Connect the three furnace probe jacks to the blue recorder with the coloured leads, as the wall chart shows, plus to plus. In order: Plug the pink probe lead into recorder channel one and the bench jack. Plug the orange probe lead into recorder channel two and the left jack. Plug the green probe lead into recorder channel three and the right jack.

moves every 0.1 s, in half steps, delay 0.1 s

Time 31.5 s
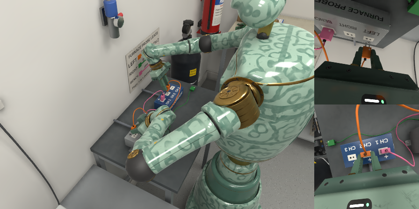C543 R511711501539590479452500412024e562656523 L472711427439572534452501412024e488651342

hold
hold
hold
R498506501497498499500 L502506499498498501500
R497514502496498497500 L504512500
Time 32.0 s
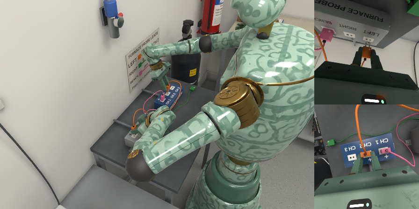C543 R511711501539590479452500412024e562656523 L472711427439572534452501412024e488651342

R498516501 L503514501
R500514500 L502514499
R503514501 L502516499e498500505
R502516499 L502516499
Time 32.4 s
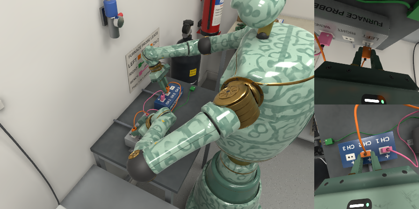C543 R511715501540589478453499412024e561657521 L473714427439572533453500412024e488653343

R500520500 L502520499498500497500
R500524500 L500526500497500495500
R500522500 L502522499497500495500
R500522500 L502522499
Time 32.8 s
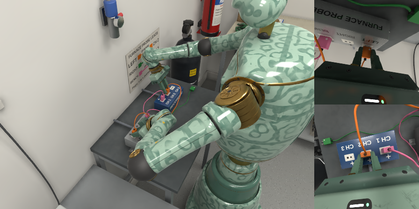C543 R511717501540589477453499412024e560658519 L473717427439572533453500412024e488653344

R500516500 L502518499
R500514500 L502514499
R502506499 L502506499
R502498499 L502498499499500498500
